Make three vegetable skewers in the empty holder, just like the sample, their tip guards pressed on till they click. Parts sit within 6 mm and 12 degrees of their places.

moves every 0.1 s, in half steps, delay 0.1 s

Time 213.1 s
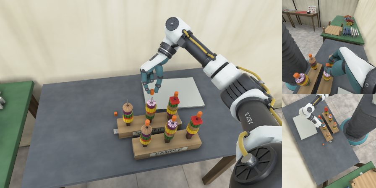C550 R517626367509584446401499483004t515533624i516561626m507544566r490542559l479541554e574589330

R499502496
R499498498
hold
hold
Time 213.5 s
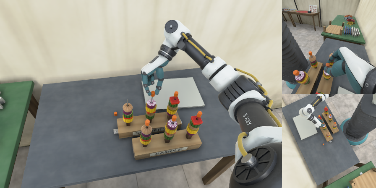C550 R517628367509584446402500482004t515533624i516561626m507544566r490542559l479541554e573590330

hold
R497504497
R497510497
R497516497
R499514496t502504499
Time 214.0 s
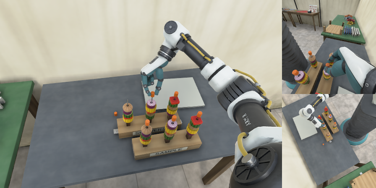C550 R517629368509584446402500482004t515533624i516561626m507544566r490542559l479541554e572591330

R499508496
hold
hold
hold
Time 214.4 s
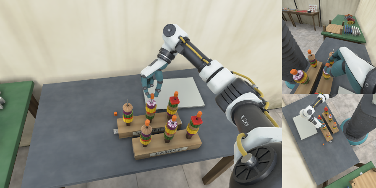C550 R517632367509584446402500482004t517533624i516561626m507544566r490542559l479541554e572592329

hold
R501502497t499506498i500494498m500500501
R501508497t500510497i501490496m499500500
R499512496t500513496i502487495m500500498r500501498l500500499
R499512496t501513496l500501498
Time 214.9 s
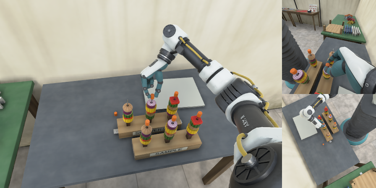C550 R517633368509584446402500482004t516534624i516560625m507544567r490542559l479541554e571592329

R499504498t501514496m500501497r500501497
R501498497t500510497i501491497m500501499r500500499
R499496498t499503499i500497499m500500501l500499501
R499494498t500499500i500501500r500500501
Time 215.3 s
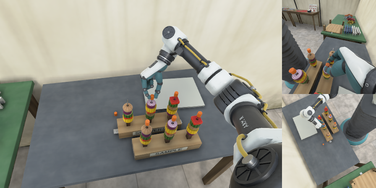C550 R517634367509584446402500482003t517534624i516559625m507545564r490543557l478542552e571593329

Rt500497500i500503500r500500501
Rt500495500i500505500
Rt499489500i499511500m500500502r500500502l500500502
Rt499492500i499508500m499501504l500500503
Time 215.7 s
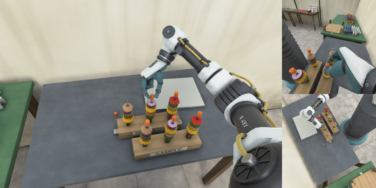C550 R517634368510584446402500482008t516531624i516563625m507544565r490542558l478541553e571593329

Rm499499506r500497504l500500503
Rm500500502r500498504
R498488501502500499500m500500502r500499504l500500502
R493476511504504499500m500500502r500501503
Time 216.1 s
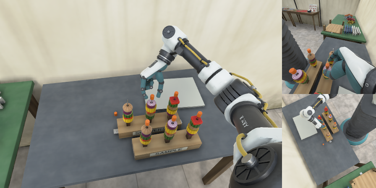C550 R517634368510584446402500482020t515523624i515571625m506544570r490540562l478541556e571593329

R486468517507512496500m500500502r500500502l501500501
R478472515510520493500m500500502r500500502l501500501
R473478513516526491500m500500502
R468486512517530488500l500499501
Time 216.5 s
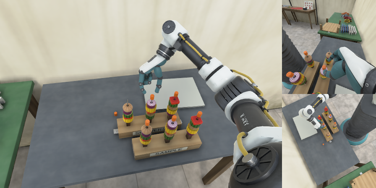C550 R514629371508586449401503490020t515522624i515571625m506544572r490540565l478540558e571591330

R468494510517532488500t500501500m500500502l500499501
R467500508519532488500t500506499i501496500m500500499r500500499l501499500
R469504508519532488500t500501500i500501500m500500501r500499500l501499501
R466508506519534488500t500504500i500496500m500500499r500500499l501500500
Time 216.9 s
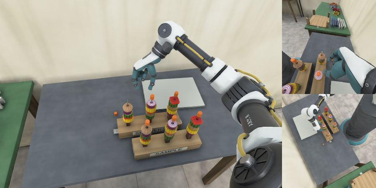C550 R508628374506591459402512513018t515524624i515570625m506543574r490540566l478539559e576590329

R466512506519534488500t500500501i500498501m500500501r500500501l500500501
R466516506519532488500t500502500i500497500r500500499l500500499
R466518504519532488500t500499500i500501500r500500501l500500501
R466522504519532488500i499500500
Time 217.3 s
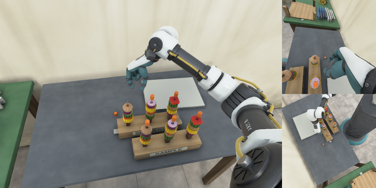C550 R501631377506595470409517537015t515526624i515568625m506543574r490540566l479539559e575595326

R466524504519532488500l500500501
R466526506519532488500i500499500
R466530506519532488500r500500499
R468532506517532486500
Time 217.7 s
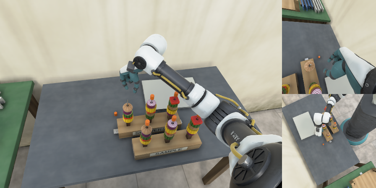C550 R494637379508598481422518560016t515526624i515568626m506543574r490540567l479539560e564609320

R468536504517532486500
R468538504519532488500
R468542504519530486500
R468548504519532486500
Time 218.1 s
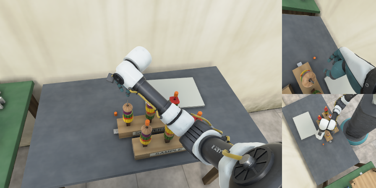C550 R488644380513599490439516578015t515526624i515568625m506543574r490540566l479539560e546620310

R466554504519532486500
R466560504521532485500
R466570504521532485500
R468580504519532488500
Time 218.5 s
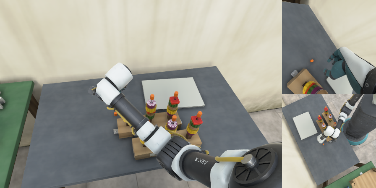C550 R481656382521598498460510591015t515526624i515568625m506543574r490540566l479539560e529625300

R471590503517528488500
R480592502513520489500
R487580500508512493500
R496560499
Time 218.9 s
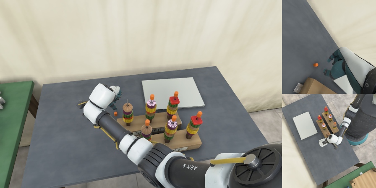C550 R475673383530595504480502598015t515526624i515568625m506543574r490540566l479539560e517624295

R499532498
R503514497
R501502497
hold
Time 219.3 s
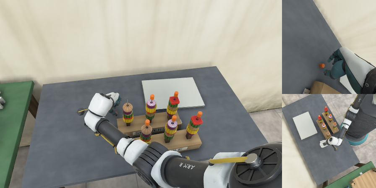C550 R475682384531595505482501598015t515526624i515568625m506543574r490540566l479539560e514623295

hold
R501506497
R501518497503502501500
R503524497
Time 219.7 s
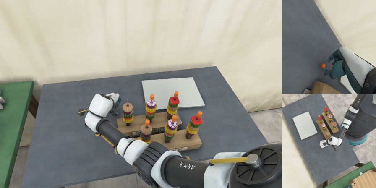C550 R475683384531595505482501598015t515526624i515568625m506543574r490540566l479539560e514623295

R501520497t500504500i500495500
R501516497
R499512498t500504500i500495500
Rt499504500i500495500
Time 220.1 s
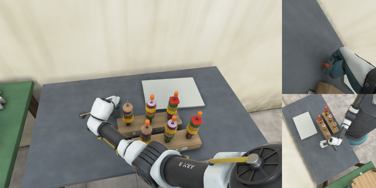C550 R475689384530595506483500598010t515529624i515564625m506543574r490540566l479539560e514622296

R499498498i500495500
Rt500504500i501495500
Rt501500500i500498500
Rt501505498i501495498m500500499r500500499l500500499
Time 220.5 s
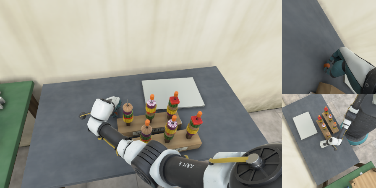C550 R475689384530595506482499598005t515531625i516560626m506543574r490540566l479539560e513622296

R501486497t501507498i501492497m500500497r500500497l501500497
R501468497i501494498
R501442496500498500500m500500497r500500497l501500497
R504416492500496500500t500506499m500500497r500500497l500500497
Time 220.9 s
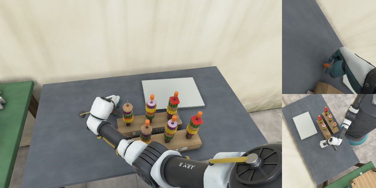C550 R475685384530595506482499598005t515532624i516559625m506544571r490540563l479539557e514623296

R508398487500492500500m500500497r500500497
R513390481500488500500t500505499m500500497r500501498l500501498
R517390474499486498500i501495499m500500497
R520386471499482498500
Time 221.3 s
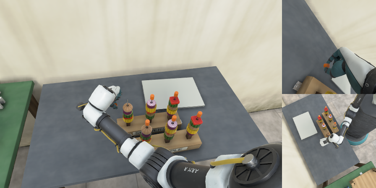C550 R477665381530595508476499597005t515532624i516559625m507544568r490540560l479540554e519626293

R523388468500480500500
R527392464500476500500
R531396459499472498500m500500501r499501499
R534398454499468498500
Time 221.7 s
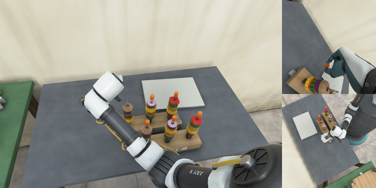C550 R482643375528595513461499592005t515532624i516559626m507544566r490541560l479540554e525628291

R537412451500468500500r500501500
R536432449500466500500t501505498
R531460457499472498500
R522488470497480499500
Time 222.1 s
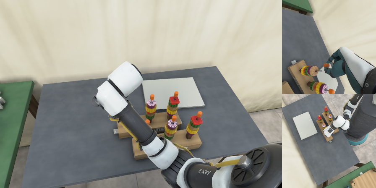C550 R488628366525595519443499582005t515532624i516559626m507544567r490542560l479540554e535630292

R512502484498490501500
hold
R499500496
hold
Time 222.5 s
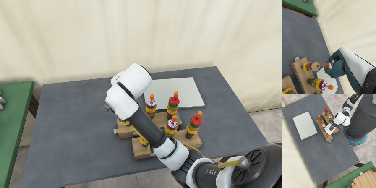C550 R492628362523595521435499576005t515532624i516559626m507544567r490542560l479540554e542630293

hold
hold
R499500498
R500504500501500502500
R499508498501500504500
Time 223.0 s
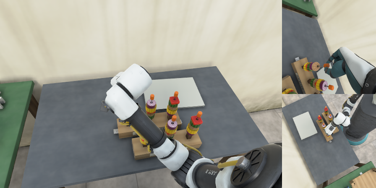C550 R492628362523595520435499576005t515532624i516559626m507544567r490542560l479540554e542630292

R499510498
R499512498501500502500
R499510498
R499506498t502505499i500495498
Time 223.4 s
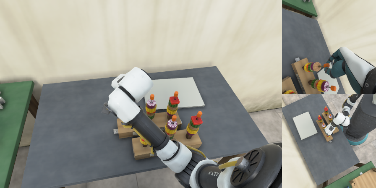C550 R492631362521595521436498576005t515532624i516559626m507544567r490542560l479540554e544631291

hold
hold
hold
hold
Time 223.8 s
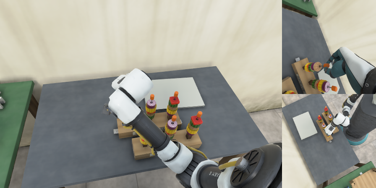C550 R492632362521595521436498576005t516532624i516559625m507544567r490542560l479540554e545631291

R497496497
hold
hold
hold
R497504499t500509498i501492498
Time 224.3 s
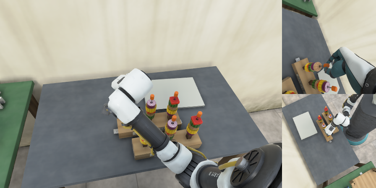C550 R491631362521595521436498576005t516532624i516559625m507544567r490542560l479540554e545631291

R497510499t500514496i502487495m500500498r500500499l500501499
R499512496i502486495r499501498l500501498
R499510496m500500497r499501497
R499504496m500501498l500501498
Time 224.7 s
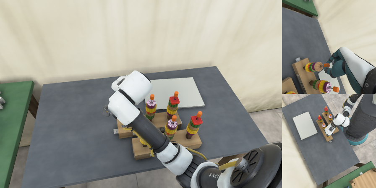C550 R491634362521595521436498576004t515533624i516558625m507544566r490542558l478541553e545631290

R499498498t502510497i502490496l500500499
R499494498t501503499i501497499m500500501r500500501l500500501
Rt500499500i500501500
R497494499t499497500i499503500
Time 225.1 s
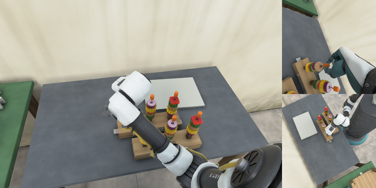C550 R491634362521595521436498576005t515532624i516559625m507545565r490542557l478542552e545631289

Rt500496500i499505500
Rt500490500i499513500m500500502r500500502l501498503
Rt500493500i499510500m500501504l500499503
Ri500506500m499501504r501497504l500500503
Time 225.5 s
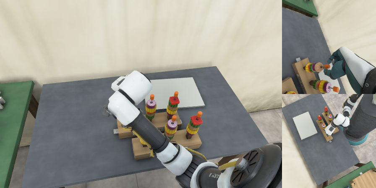C550 R491633362521595521436498576017t515524624i515568625m507544566r490542559l478540554e545631290

Rm499501504r500498504l501499504
R499486498r500500503
R499468498m500500502r500501503l501499503
R499444498m500500502r500500502
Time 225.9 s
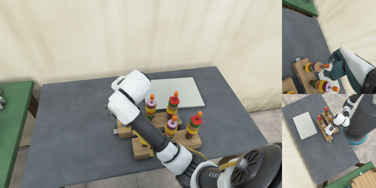C550 R491632362521595521436498576021t515522624i515571625m506545571r490541564l479539559e545631290

R499424498
R497414499r500499501
R497414499m500499501r500500501
R499428498
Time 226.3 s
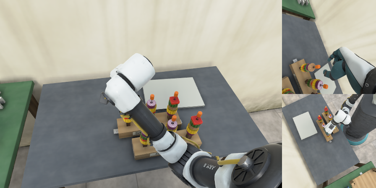C550 R491617362521595521436497576021t515522624i515571625m506545572r490540566l479539560e540628297

R499450496m500499501
R499470496m500500501
Rm500500501
hold
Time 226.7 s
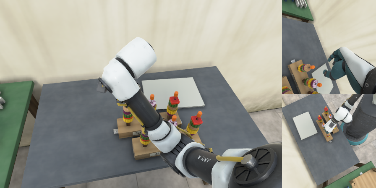C550 R491608362521595521436498576021t515522624i515571625m506544573r490540566l479539560e534624303

hold
hold
hold
hold
